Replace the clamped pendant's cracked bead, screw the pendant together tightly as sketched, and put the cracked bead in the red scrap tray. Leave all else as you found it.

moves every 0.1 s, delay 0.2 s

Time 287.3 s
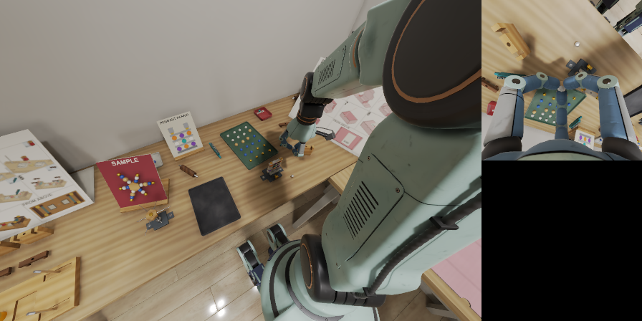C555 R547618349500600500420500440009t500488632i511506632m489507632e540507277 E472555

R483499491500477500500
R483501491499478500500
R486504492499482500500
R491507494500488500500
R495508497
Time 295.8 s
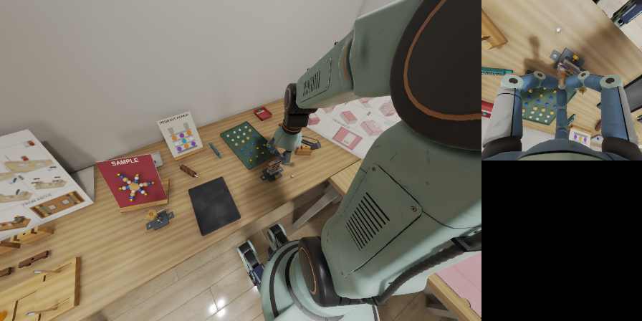C555 R537623343500600500427500432015t500484632i513507632m487508632e539506275 E472555

R500500500500468500500
R500500500500487500500t500505500m504498500
Rt500500499i499500500m501500500
Rt500503497i495497496m505497496
Rt500507495i490494493m510494492
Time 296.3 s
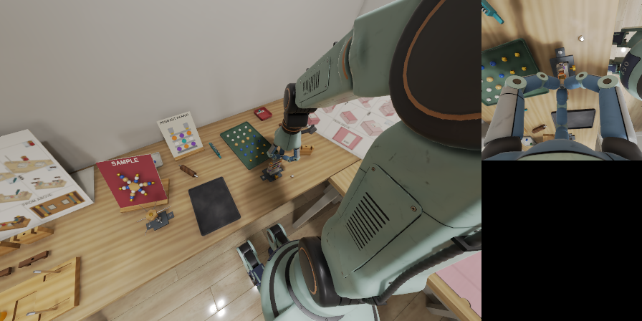C555 R537623343500600500480500402008t500488633i511506633m489506633e539506275 E472555

Rt500509494i488493490m513492489
R500500500500504500500
R500500500500524500500
R500500500501544500500
R500500500501554500500
R500500500500556500500
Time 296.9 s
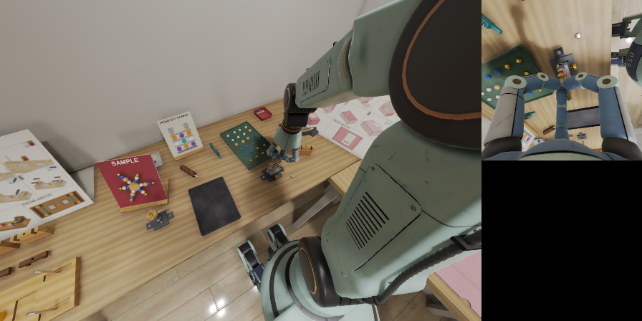C555 R537623343500600500448500414007t500489632i510506632m490506632e539506275 E472555

R500500500500556500500
R500500500500556500500
R500500500501556500500
R500500500501557500500
R500500500500556500500
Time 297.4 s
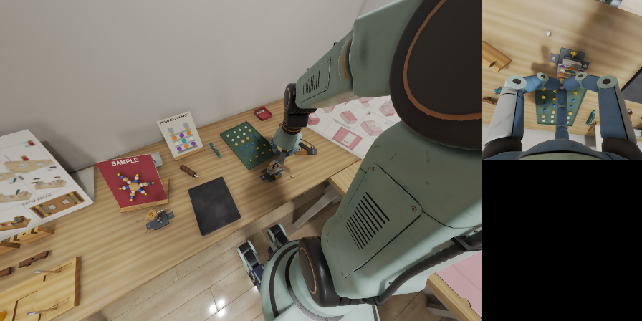C555 R537623343500600500400500502007t500489632i510506632m490506632e539506275 E472555

R500500500500556501500
R500500500500557500500
R500500500500557500500
R500500500501556500500
R500500500501555500500
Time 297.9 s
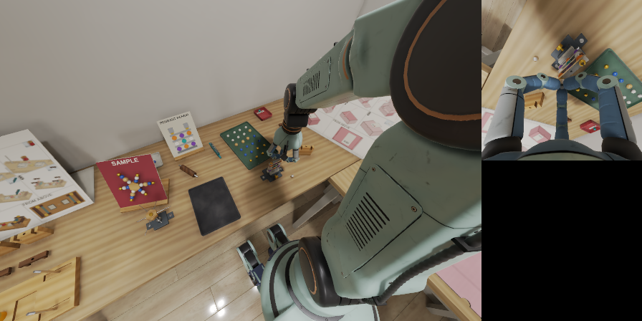C555 R537623343500600500452500588007t500489632i510506632m490506632e539506275 E472555

R500500500500556500500
R501500500500557500500
R501500500501556500500
R500500500501556500500
R500500500500557500500
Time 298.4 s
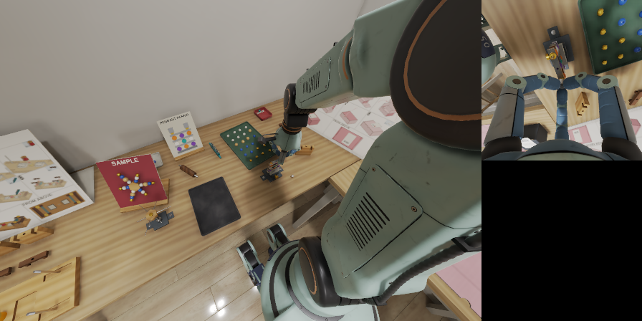C555 R537623343500600500542500591007t500489632i511505632m490506632e539506275 E472555

R501500500500556500500
R501500500501556500500
R501500500501556500500
R501500500501556500500
R501500500500556500500
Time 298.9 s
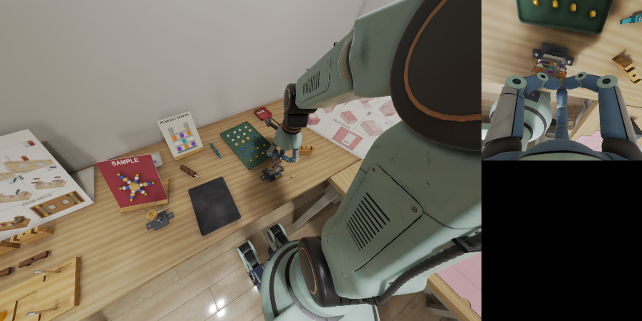C555 R537623343500600500600500499007t500489632i511505632m490506632e539506275 E472555

R501500500500556500500
R501500500500556500500
R501500500501556500500
R501500500500553500500t500506496i490496493m509494493
R501500500500533500500t500502499i497498498m503498498
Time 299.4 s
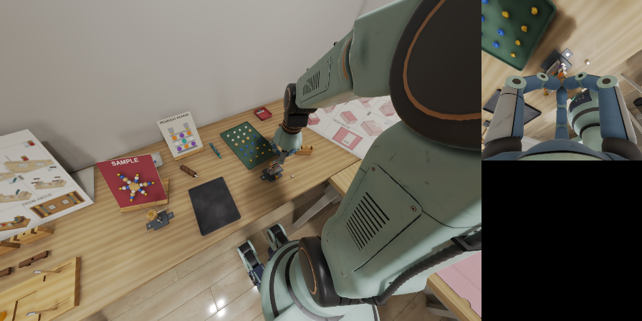C555 R537623343500600500549500413007t500489632i510505632m490506632e539506275 E472555

R501500500500508499500t500499500i501500500m499501500
R500500500500479499500t500497500i503501500m498502500
R500500500500456500500
R500500500500445500500
R500500500499444500500t500499500i501501500
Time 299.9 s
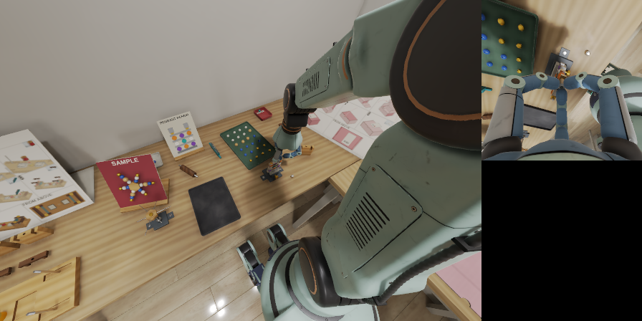C555 R537623343500600500552500414011t500486632i512506632m488507632e539506275 E472555

R500500500499444500500m499500500
R500500500500443500500
R500500500500444500500t500499501i500501501
R500500500499444500500
R500500500499444500500
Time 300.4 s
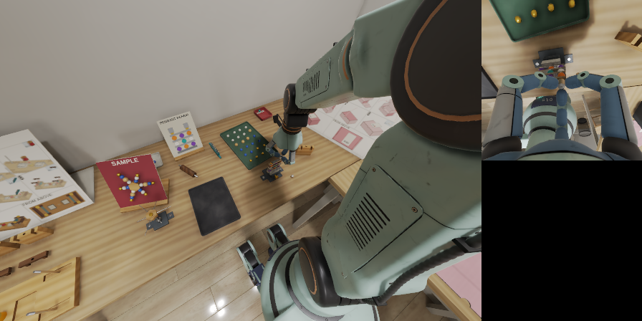C555 R537623343500600500600500492013t500485632i513507632m487508632e539506274 E472555

R500500500500444500500
R500500500500444500500
R500500500499444500500
R500500500499445500500
R500500500499444500500
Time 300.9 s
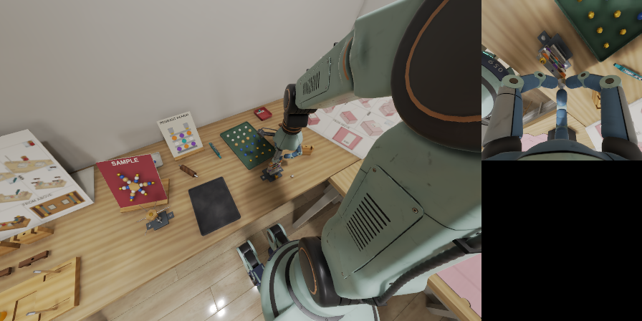C555 R537623343500600501556499583014t500485633i513508633m487508632e539506274 E472555

R500500500500444500500
R500500500500445500500
R500500500499444500500
R500500500499444500500
R500500500500444500500
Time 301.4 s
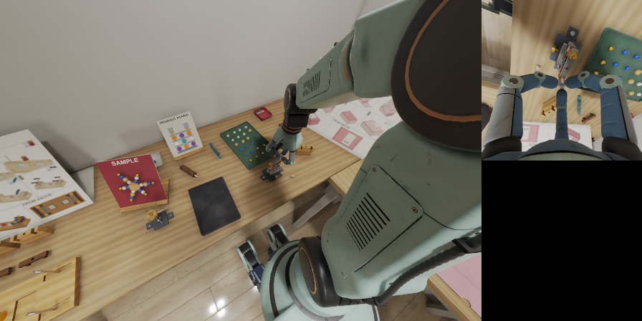C555 R537623343500600500448500586014t500485633i513508633m487508632e539506275 E472555

R500500500500444500500
R500500500500443500500
R500500500500444500500
R500500500500444499500
R500500500499444499500
